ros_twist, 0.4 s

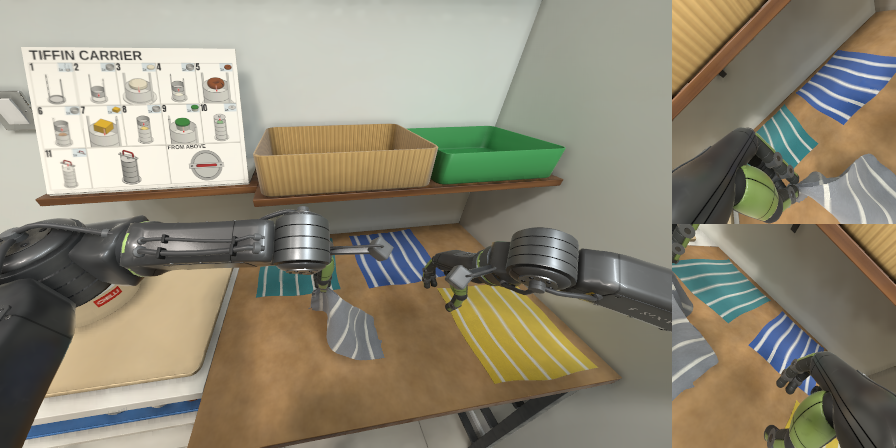R 384 -282 930, 1 0 -100, 99 12 0, 46, tips 15 16 124, 24 78 126, 7 77 125, -10 40 66, -21 39 59. L 427 -36 959, 1 1 -100, -99 15 -1, 0, tips 17 -34 124, 24 -46 124, 4 -42 123, -10 -43 56, -22 -41 51. Base. Head -9 34. Camera 109 -15 1326, 81 -12 -57, -15 -99 0

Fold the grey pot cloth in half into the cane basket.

right_twist: {linear: {x: 0.000, y: 0.000, z: 0.000}, angular: {x: 0.00, y: 0.00, z: 0.00}}
right_gripper: {position: 0.046}
right_thumb: {thumb_x: 0.000, thumb_y: 0.000, thumb_z: 0.000}
right_index: {index_x: 0.000, index_y: 0.000, index_z: 0.000}
right_middle: {middle_x: 0.000, middle_y: 0.000, middle_z: 0.000}
right_ring: {ring_x: 0.000, ring_y: 0.000, ring_z: 0.000}
right_little: {little_x: 0.000, little_y: 0.000, little_z: 0.000}
left_twist: {linear: {x: -0.016, y: -0.028, z: 0.075}, angular: {x: 0.00, y: 0.00, z: 0.00}}
left_gripper: {position: 0.000}
left_thumb: {thumb_x: 0.000, thumb_y: 0.000, thumb_z: 0.000}
left_index: {index_x: 0.000, index_y: 0.000, index_z: 0.000}
left_middle: {middle_x: 0.000, middle_y: 0.000, middle_z: 0.000}
left_ring: {ring_x: 0.000, ring_y: 0.000, ring_z: 0.000}
left_little: {little_x: 0.000, little_y: 0.000, little_z: 0.000}
cmd_vel: {linear: {x: 0.000, y: 0.000}, angular: {z: 0.000}}
head: {pan: 0.00, tilt: 0.00}
